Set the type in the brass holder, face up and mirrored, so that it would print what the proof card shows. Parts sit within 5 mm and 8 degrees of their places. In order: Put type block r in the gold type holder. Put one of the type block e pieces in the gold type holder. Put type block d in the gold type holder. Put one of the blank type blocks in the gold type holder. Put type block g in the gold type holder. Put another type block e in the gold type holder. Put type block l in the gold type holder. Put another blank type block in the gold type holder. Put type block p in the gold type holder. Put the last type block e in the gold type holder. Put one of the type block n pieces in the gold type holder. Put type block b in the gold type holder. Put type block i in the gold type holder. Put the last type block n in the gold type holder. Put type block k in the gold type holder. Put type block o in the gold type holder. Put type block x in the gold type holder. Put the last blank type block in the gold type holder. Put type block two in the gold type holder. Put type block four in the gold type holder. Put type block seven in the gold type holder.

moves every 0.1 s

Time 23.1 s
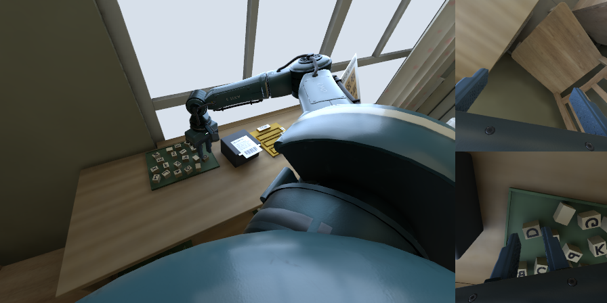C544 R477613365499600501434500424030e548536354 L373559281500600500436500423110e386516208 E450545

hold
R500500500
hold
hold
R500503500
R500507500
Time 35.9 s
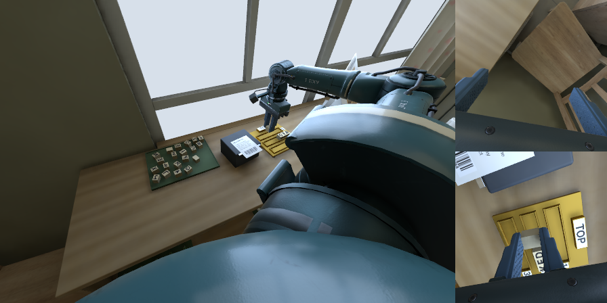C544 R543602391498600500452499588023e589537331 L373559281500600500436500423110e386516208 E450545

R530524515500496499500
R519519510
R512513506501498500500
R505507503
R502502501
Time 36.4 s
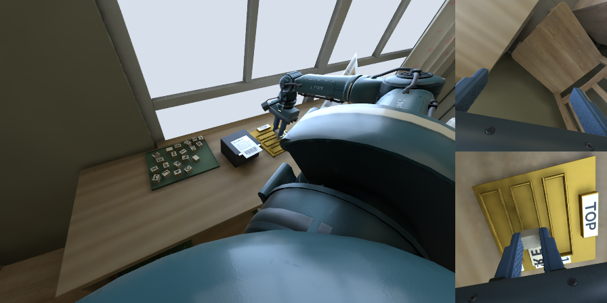C544 R553611396499600501448499586023e589537332 L373559281500600500436500423110e386516208 E450545

hold
hold
R499503499
R499506499499501501500
R500509499
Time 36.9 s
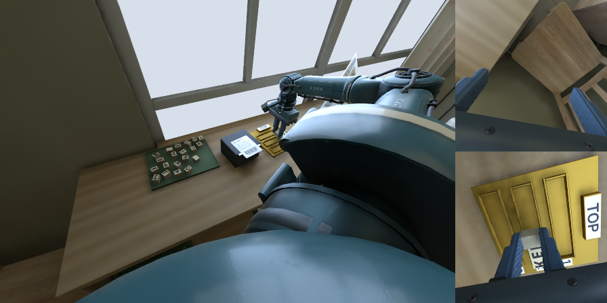C544 R553612395498600500449499586023e589537332 L373559281500600500436500423110e386516208 E450545

R501511500
R501511501
R501510501
R501508501
R500506500
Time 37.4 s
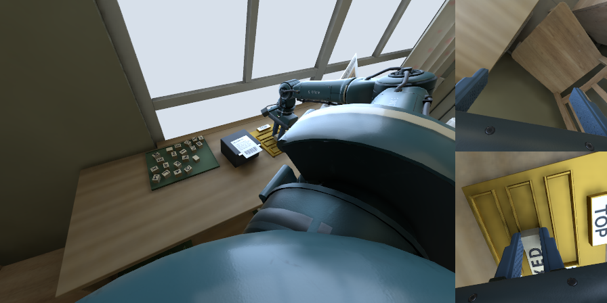C544 R553617396498600500449499586023e588537333 L373559281500600500436500423110e386516208 E450545

hold
hold
hold
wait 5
R500501499500500500510
R500501499500500500507
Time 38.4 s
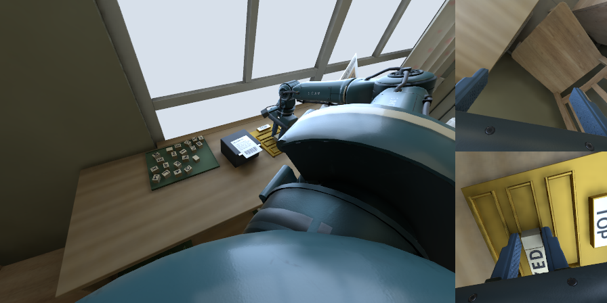C544 R553618396498600500449499586029e588537333 L373559281500600500436500423110e386516208 E450545

hold
hold
R500496501
R500490501
R497482499500502500500
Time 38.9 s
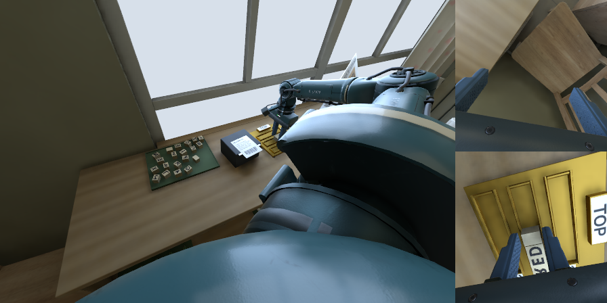C544 R553616396498600500449499586030e588537333 L373559281500600500436500423110e386516208 E450545

R491476495500506500500e505503494
R481472490500511499500e504504495
R469470485500516499500
R458470480500518500500
R451473476500520500500
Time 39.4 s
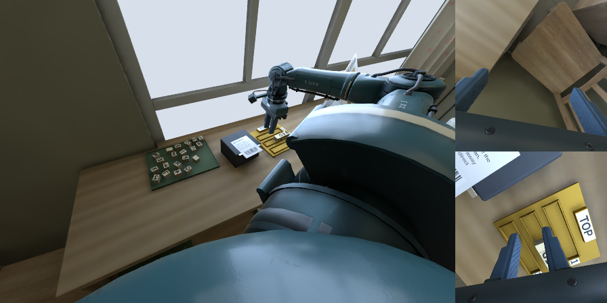C544 R538600388498600501473499596030e589538332 L373559281500600500436500423110e386516208 E450545

R446478473500521500500
R444484471500521500500
R443490471499522500500
R443496471499522500500
R442504471500522500500
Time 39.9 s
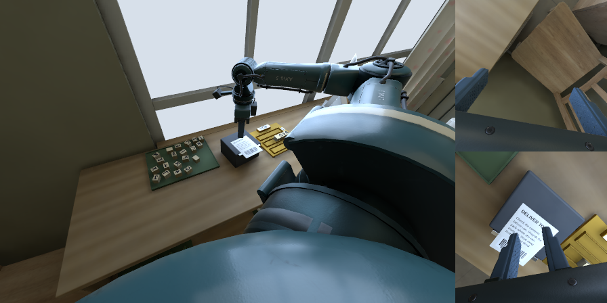C544 R508594372499600501512499599030e579535341 L373559281500600500436500423110e386516208 E450545

R442510471500522500500
R444516471499522500500e457495524 Le500501500
R446521471499521501500e453496521
R449524474500521501500
R453527476500520500500
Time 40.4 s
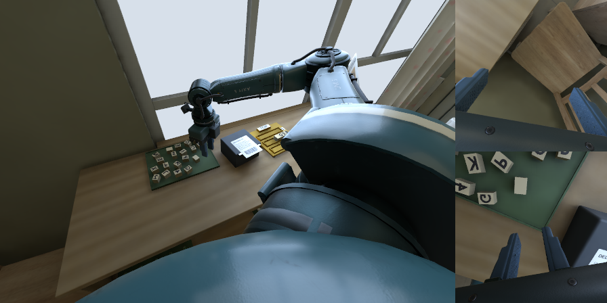C544 R479604357500600500549500587030e555533353 L373559281500600500436500423110e386516208 E450545

R459525479500517500500
R466521483500514501500
R475515487500511501500
R483510491500508501500
R490506495
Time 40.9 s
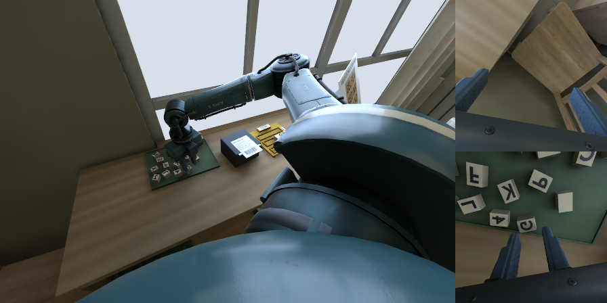C544 R464613349499600500566500575030e537536356 L373559281500600500436500423110e386516208 E450545

R496502498500501500500
R499500500
hold
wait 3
R500500501
hold
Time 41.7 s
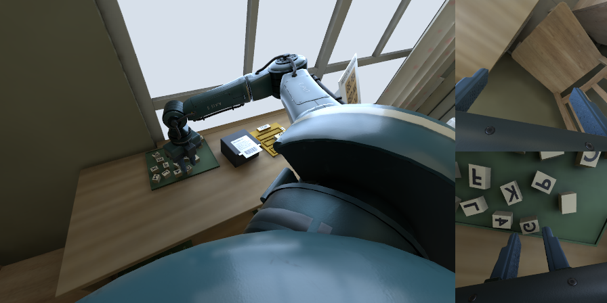C544 R464613350500600500566500575030e536537356 L373559281500600500436500423110e386516208 E450545

hold
hold
R500503501
R499507502501500501500
R499510502
R500511500
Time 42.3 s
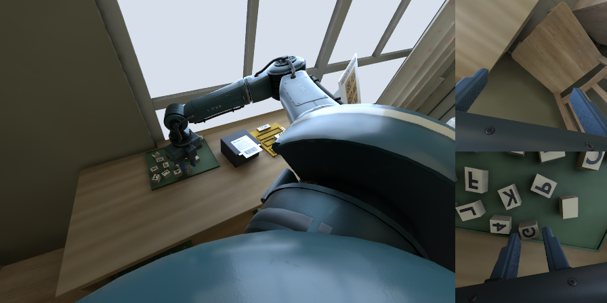C544 R463616350499600501566500575030e535538356 L373559281500600500436500423110e386516208 E450545

R500509500
R500506500
hold
hold
R500500500500500500470
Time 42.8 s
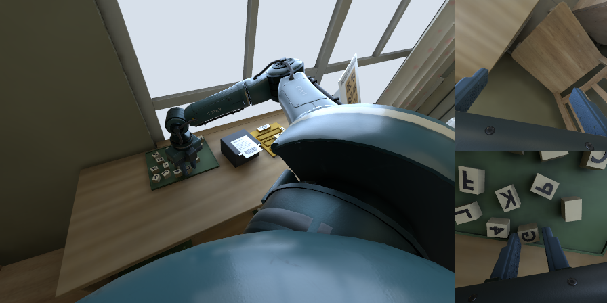C544 R463619350499600501566500575030e535539356 L373559281500600500436500423110e386516208 E450545

hold
hold
hold
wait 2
R500495500
R500490500
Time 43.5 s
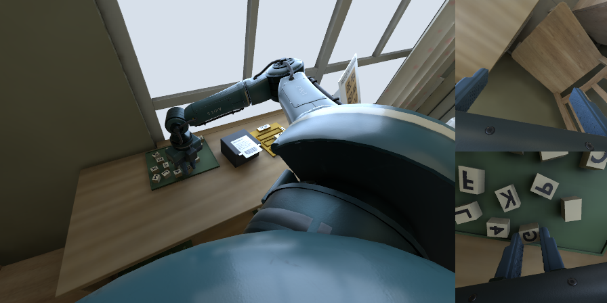C544 R463618350499600501566500575023e535539356 L373559281500600500436500423110e386516208 E450545

R500485500e502491500 Le500500499
R501481501
R506478504500497499500
R514476509500492499500
R525473516500488500500
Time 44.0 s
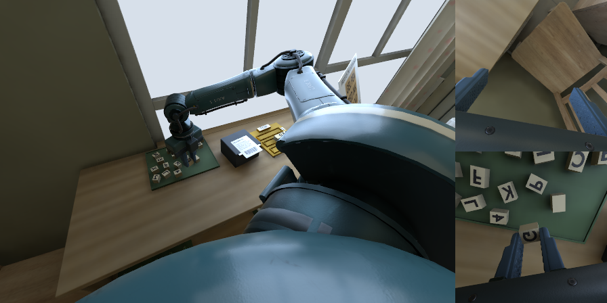C544 R466608352499600501562500579023e540534355 L373559281500600500436500423110e386516208 E450545

R535473523499485500500
R544476529499483500500
R549479532500482499500
R552483533500481499500
R553487534500481500500
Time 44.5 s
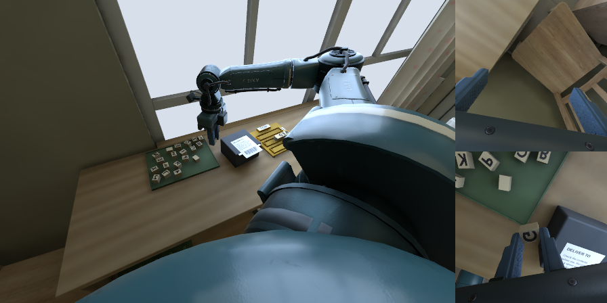C544 R490595367499600500535500594023e563533350 L373559281500600500436500423110e386516208 E450545

R553493535500481500500
R554497535501481499500
R554500535501481499500
R554504535500481499500
R553508535500481500500
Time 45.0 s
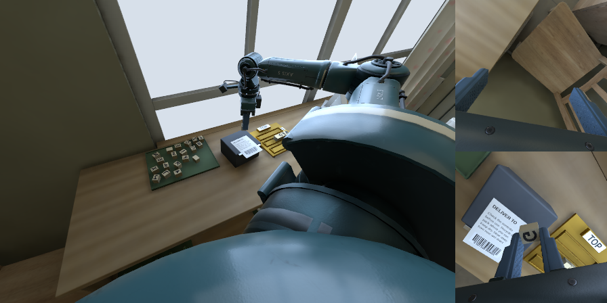C544 R518594386499600500501500600023e579535341 L373559281500600500436500423110e386516208 E450545

R553511535500480500500
R553515534501480500500
R551519533501481500500
R548521531501482500500
R542521528500483500500
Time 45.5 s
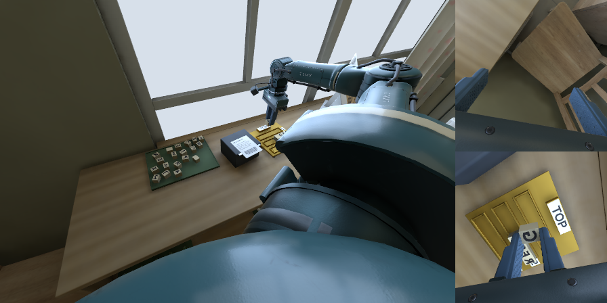C544 R546603404498600500467499594023e582536338 L373559281500600500436500423110e386516208 E450545

R535519523500486499500
R528517519501489499500
R520512513501492500500
R513508509501494500500
R506504504
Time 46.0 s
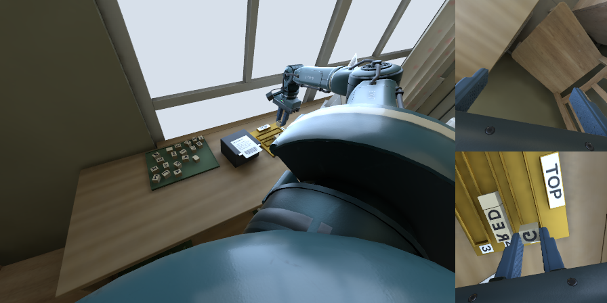C544 R560610413498600501450499586023e577536342 L373559281500600500436500423110e386516208 E450545

R501501502500499500500
hold
hold
hold
hold
R500506500
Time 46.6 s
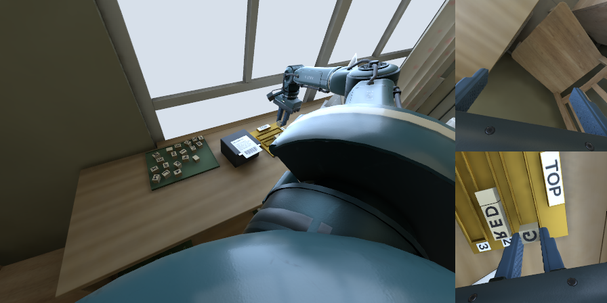C544 R560610414498600501449499586023e577537342 L373559281500600500436500423110e386516208 E450545

R500512500499500500500
R500515500
R501514500
R501511500
R501507500
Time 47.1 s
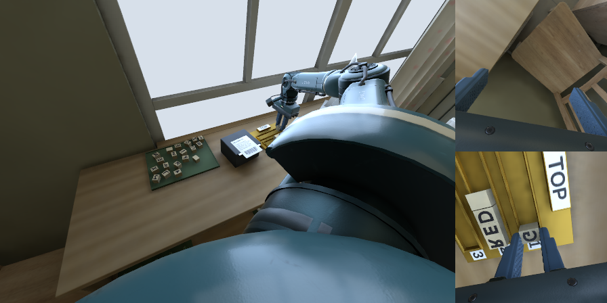C544 R560617414498600500449499586023e574538344 L373559281500600500436500423110e386516208 E450545

R500504500
hold
hold
R500501500500500501510
R500501500500500501507
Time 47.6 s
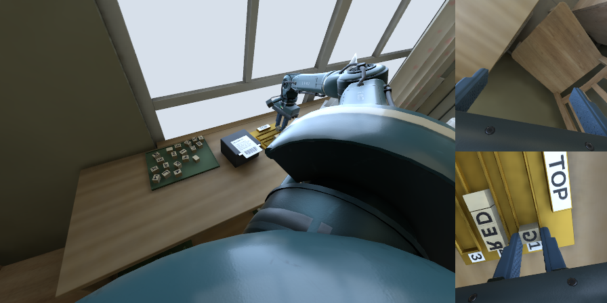C544 R560618414498600500449499586025e574538344 L373559281500600500436500423110e386516208 E450545

R500501500500500500500
hold
R500499500
R500493500
R499486500500499500500
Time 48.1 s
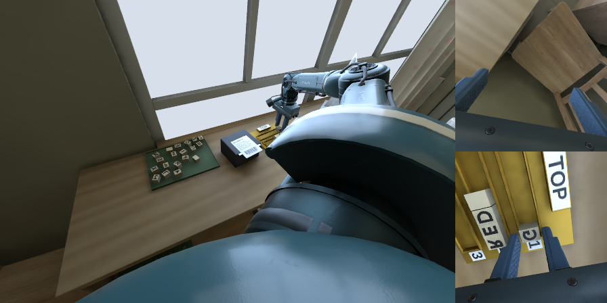C544 R560617414498600500449499586030e575538344 L373559281500600500436500423110e386516208 E450545

R492480497500496500500
R482477493500492500500
R468475488500488500500
R457475483500484500500
R448477480500482500500
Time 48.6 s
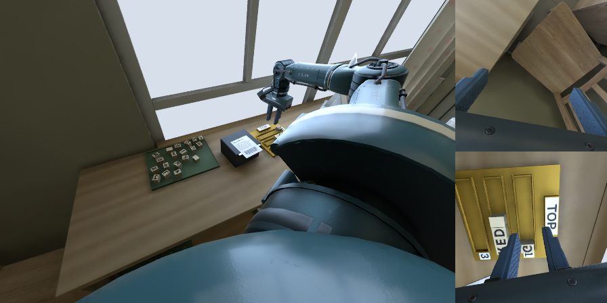C544 R545604408498600500432498573030e579536341 L373559281500600500436500423110e386516208 E450545

R442480477500481500500
R439484476499481500500
R438487476499480500500
R437491476500480500500
R437494475500480500500e473497515 Le500500500
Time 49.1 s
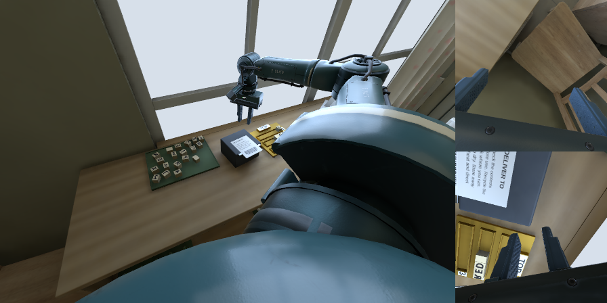C544 R512596394499600500410499544030e572535345 L373559281500600500436500423110e386516208 E450545

R437498475500481500500e468496516
R437500476500481500500
R438505475499480500500
R438508475500480500500
R438511476500481501500
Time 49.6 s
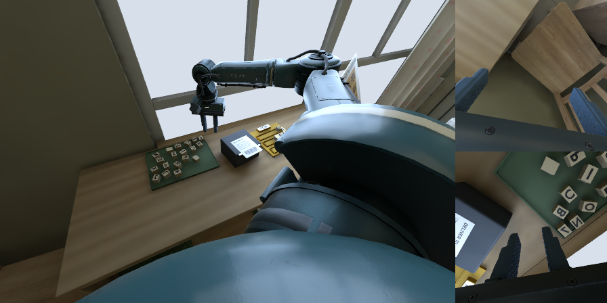C544 R482598382500600500401500513030e551535353 L373559281500600500436500423110e386516208 E450545

R438513476500481501500
R439517476500480500500e445505505
R440519477500480500500e444504501
R444520478500482501500e448508496
R449519480500483501500
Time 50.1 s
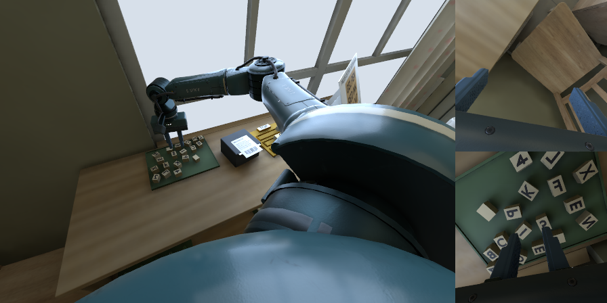C544 R447607368500600499403500475030e523538355 L373558281500600500436500423110e386516208 E450545

R458517483500486501500
R466515487501489500500
R475509491501492501500
R484506494500494501500
R493503498
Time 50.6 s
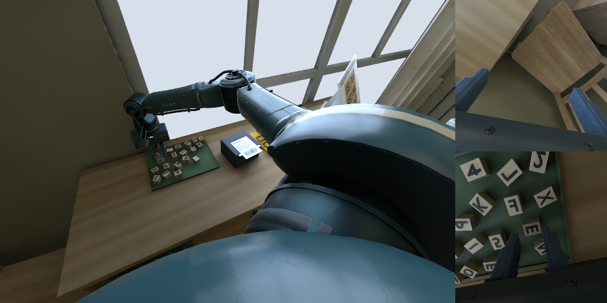C544 R434618363499600500409499459030e506548350 L373564281500600500435500424110e386521208 E450545

hold
R500500500
hold
hold
R500503499
R500507498
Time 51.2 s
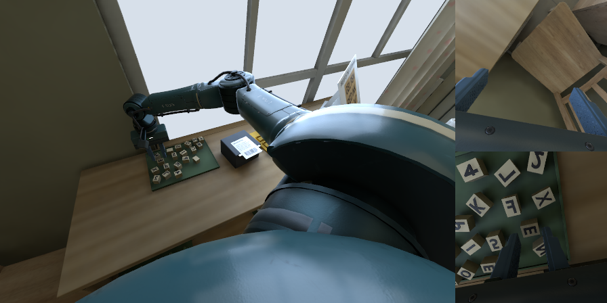C544 R433619362499600500409499459030e506548350 L373564281500600500435500424110e386521208 E450545

R500510499501499500500
R501511500
R500509500500500500500
R500506500
R500503500
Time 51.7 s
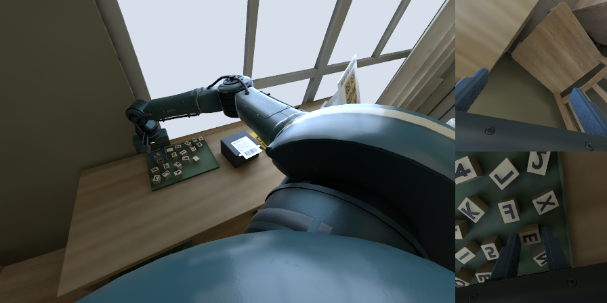C544 R433624362499600500409499459030e505551349 L373564281500600500435500424110e386521208 E450545

hold
R500500500
R500500500500500500470
hold
hold
hold
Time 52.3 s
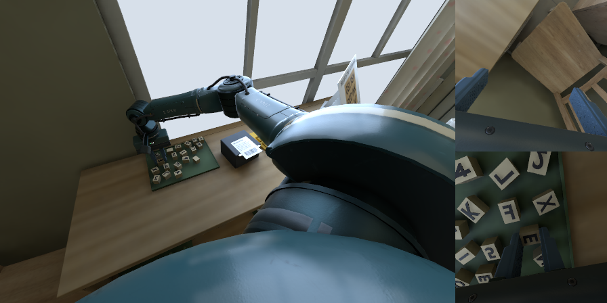C544 R433624362499600500409499459023e505551349 L373564281500600500435500424110e386521208 E450545

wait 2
R500495500
R500489500
R500484500
R501482500500502500500
R507480503500512500500
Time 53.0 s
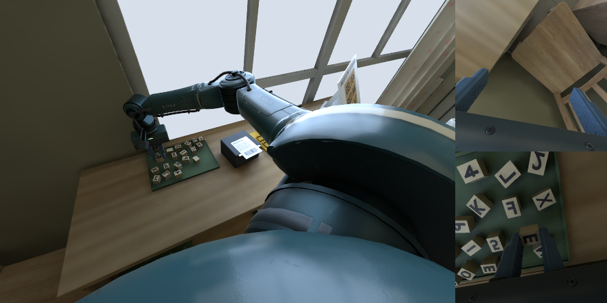C544 R433618362499600500409499459023e506548350 L373564281500600500435500424110e386521208 E450545

R517480507500524500500
R529480511500535500500
R538479515500544499500
R546481518500551499500
R551482520500555499500
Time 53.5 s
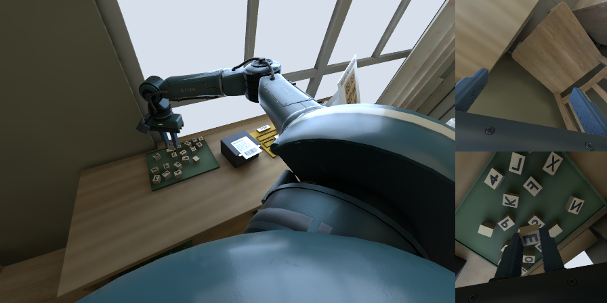C544 R447608367500600501401500516023e523543354 L373564281500600500435500424110e386521208 E450545

R553484520500556500500
R553485520500557500500e547490500
R554488521500557499500
R554490521500557499500
R554492521500557499500
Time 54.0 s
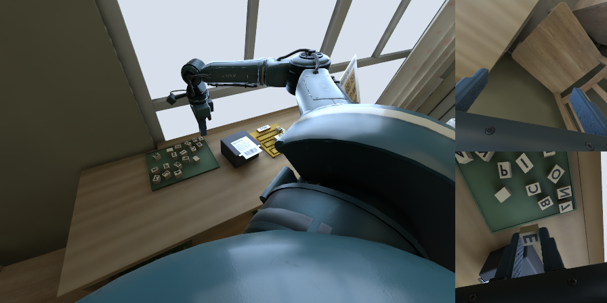C544 R478600380500600500474500597023e549539354 L373564281500600500435500424110e386521208 E450545

R554493521500557500500
R555495521500556500500
R555498521500556499500
R554501521500557499500
R554504521500557499500
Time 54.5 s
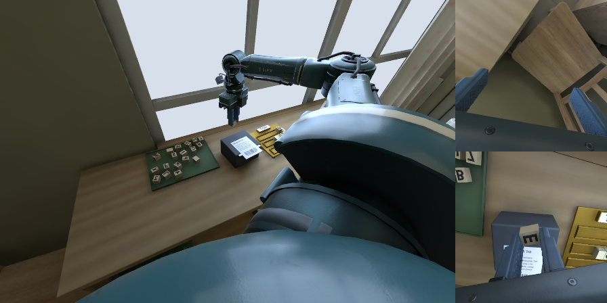C544 R505598390500600499563501578023e568539347 L373564281500600500435500424110e386521208 E450545

R554507521501556500500
R553511521501556500500
R553516520501557499500
R551519520501556499500
R547522518501553500500
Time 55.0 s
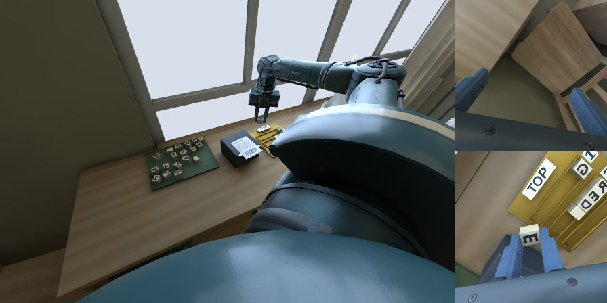C544 R536605402499600500596501474023e578540340 L373564281500600500435500424110e386521208 E450545

R542523516500549500500
R535521514500541499500
R527518511501533499500
R519513507501524499500
R513507505500515500500
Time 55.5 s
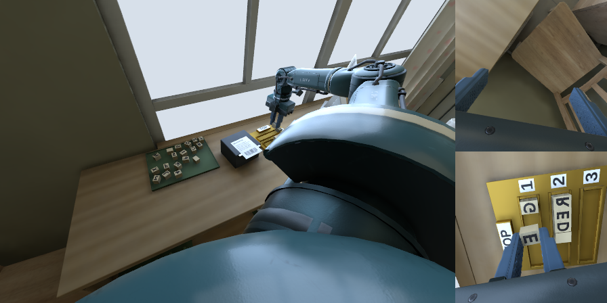C544 R553615409499600501556501417023e579541340 L373564281500600500435500424110e386521208 E450545

R506503503500507500500
hold
hold
hold
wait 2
R499503499
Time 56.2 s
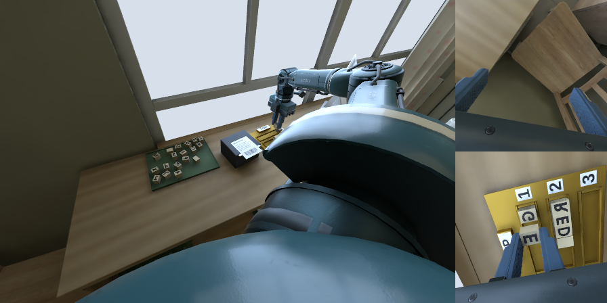C544 R555616410499600501551501414023e578541340 L373564281500600500435500424110e386521208 E450545

R499507499
R500510499
R501511500
R501512501
R501511502
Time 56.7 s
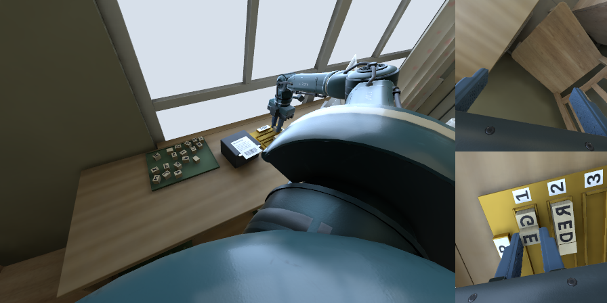C544 R555621409499600501551501414023e577542341 L373564281500600500435500424110e386521208 E450545

R501508501
R501505500
hold
hold
hold
R500501500500500500510
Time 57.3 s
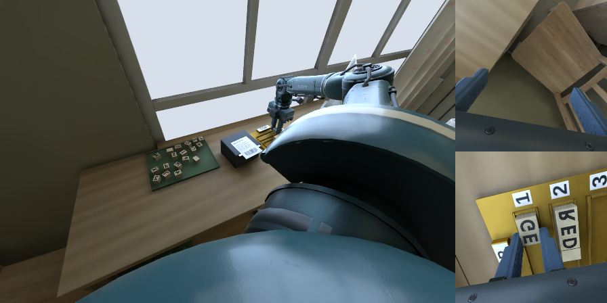C544 R555624410499600501551501414023e576542342 L373564281500600500435500424110e386521208 E450545

R500501500500500500506
hold
hold
R500496500
R500490500
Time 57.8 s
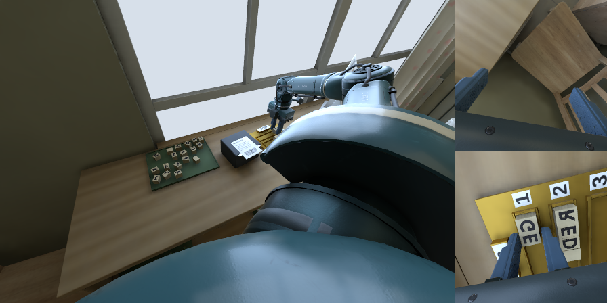C544 R555623410499600501551501414029e576542342 L373564281500600500435500424110e386521208 E450545

R496483498500497500500
R488477493500491500500
R476474486500485500500
R463473479500480500500
R453475473500476500500
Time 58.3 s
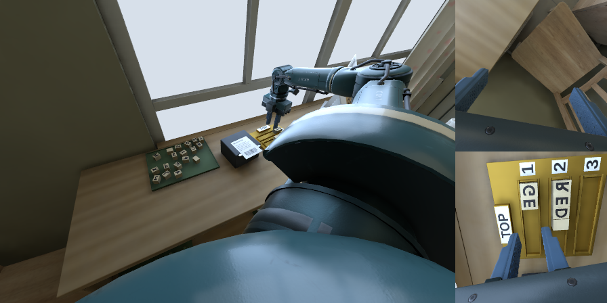C544 R545611404499600501567501426029e581540339 L373564281500600500435500424110e386521208 E450545

R446477469500473500500
R442481467499472500500
R440485466499471500500
R439490465499471500500
R439494465500472500500
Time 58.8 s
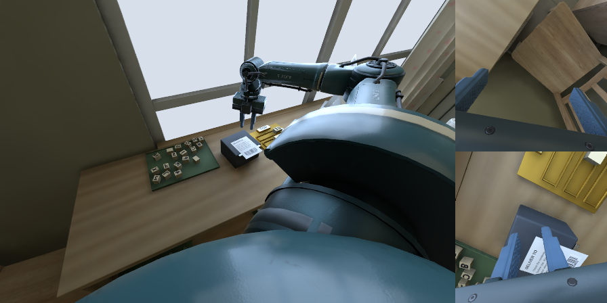C544 R518602388500600501593501464029e576540342 L373564281500600500435500424110e386521208 E450545

R439499464500472500500e471503519
R439503464499471501500e464502519
R439507465499471501500
R440511465500472500500
R440515465500472500500
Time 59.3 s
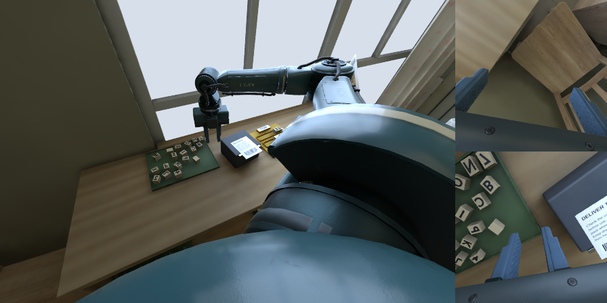C544 R486603369500600501599500517029e556543352 L373564281500600500435500424110e386521208 E450545

R441518466500472501500
R444521468500473501500
R448521470500474500500
R454520473500477500500e452510499
R463517478500481501500e462506497
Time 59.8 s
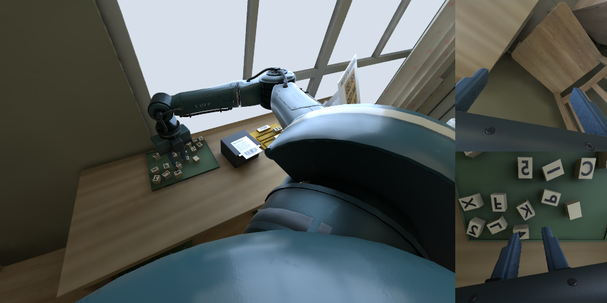C544 R456613352500600501578500562029e528549354 L373564281500600500435500424110e386521208 E450545

R472513484500486501500
R481508489500491501500
R489505493500495500500
R496502498500498500500
R499500500
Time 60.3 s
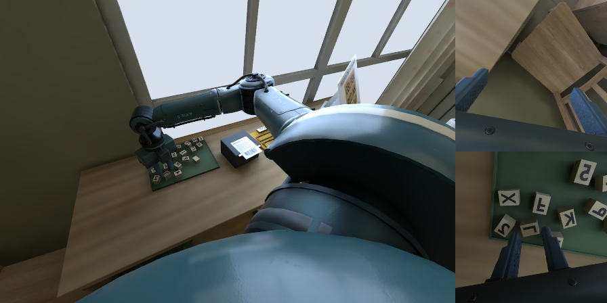C544 R444619345499600501564500576029e518551353 L373564281500600500435500424110e386521208 E450545

hold
hold
R500503500500500501500
R500507500
R501511500
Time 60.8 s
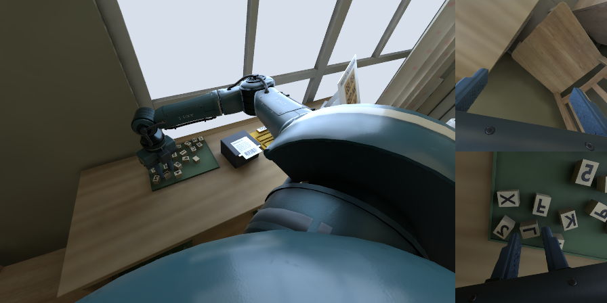C544 R444620345498600501564501576029e519552353 L373564281500600500435500424110e386521208 E450545

R500512500
R500510500
R500506500
hold
hold
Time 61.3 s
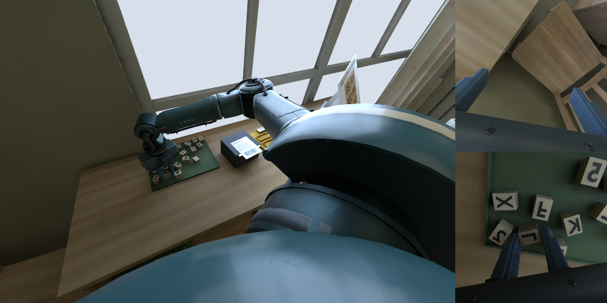C544 R444624345498600501564500576029e518554352 L373564281500600500435500424110e386521208 E450545

R500500500499499500471
hold
R500500500500500500500
hold
hold
hold
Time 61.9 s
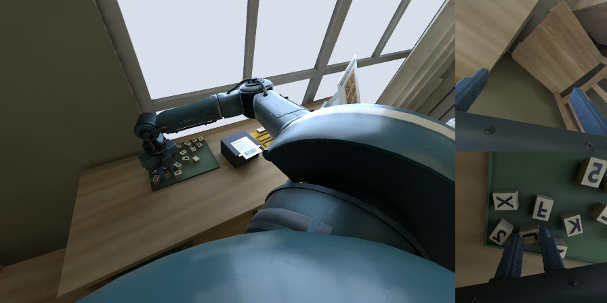C544 R444624345498600500564501577023e518554352 L373564281500600500435500424110e386521208 E450545

R500495500
R500490500
R500485500
R501482501500501500500
R509479505500506500500
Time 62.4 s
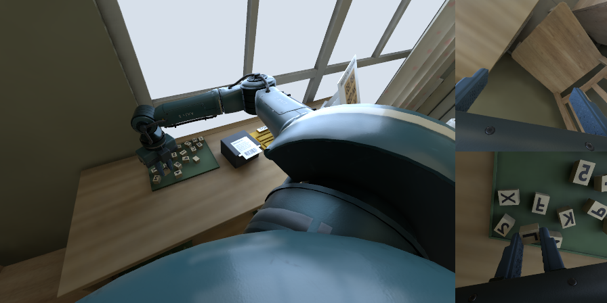C544 R444618345498600500564501577023e519551353 L373564281500600500435500424110e386521208 E450545

R519478511500512500500
R532478519500518499500
R542479525499523499500
R550480529499526500500
R555481532500528500500
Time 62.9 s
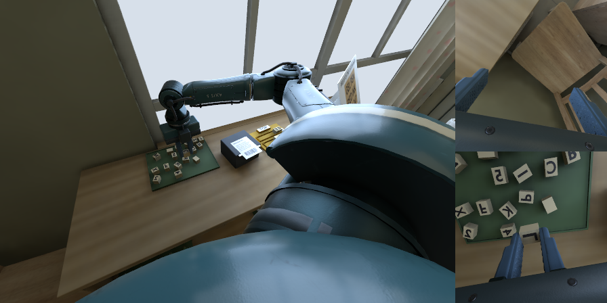C544 R462607355498600500587502550023e539546355 L373564281500600500435500424110e386521208 E450545

R558484533500528499500
R558487533500528499500
R558490534500528499500
R559492534499529499500
R559494534499529499500
